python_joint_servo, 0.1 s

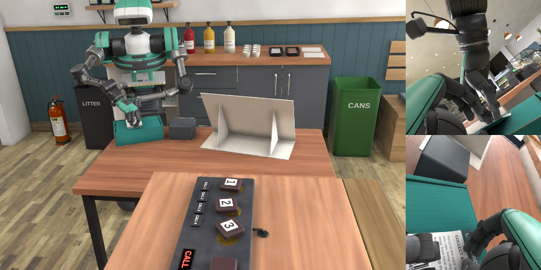R joints 78 23 -71 64 83 -57 -24, 633 -29 90, 1 1 -100, 53 85 1, 8, tips 16 36 123, 23 58 124, 6 60 124, -10 41 63, -22 40 57. L joints 48 13 -81 93 -55 -85 92, 552 -39 105, 86 13 -49, -49 -6 -87, 20, tips 16 -27 124, 24 -62 125, 6 -62 125, -10 -40 66, -21 -39 59. Torso joints 243. Base. Camera 2357 170 814, -90 8 -43, 11 99 -5
right.servo_j([1.368, 0.394, -1.235, 1.117, 1.455, -1.000, -0.411])
right.gripper.move(0.008)
right.move_thumb(0.016, 0.036, 0.123)
right.move_index(0.023, 0.058, 0.124)
right.move_middle(0.006, 0.060, 0.124)
right.move_ring(-0.010, 0.041, 0.063)
right.move_little(-0.022, 0.040, 0.057)
left.servo_j([0.835, 0.229, -1.419, 1.625, -0.967, -1.489, 1.606])
left.gripper.move(0.020)
left.move_thumb(0.016, -0.027, 0.124)
left.move_index(0.024, -0.062, 0.125)
left.move_middle(0.006, -0.062, 0.125)
left.move_ring(-0.010, -0.040, 0.066)
left.move_little(-0.021, -0.039, 0.059)
torso.move(0.243)
base.move(0.000, 0.000, 0.000)

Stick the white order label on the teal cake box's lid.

right.servo_j([1.353, 0.385, -1.240, 1.096, 1.455, -0.988, -0.427])
right.gripper.move(0.011)
right.move_thumb(0.016, 0.036, 0.124)
right.move_index(0.024, 0.061, 0.125)
right.move_middle(0.006, 0.061, 0.125)
right.move_little(-0.021, 0.040, 0.057)
left.servo_j([0.831, 0.230, -1.419, 1.635, -0.965, -1.494, 1.599])
left.gripper.move(0.019)
left.move_thumb(0.015, -0.028, 0.124)
left.move_little(-0.021, -0.039, 0.060)
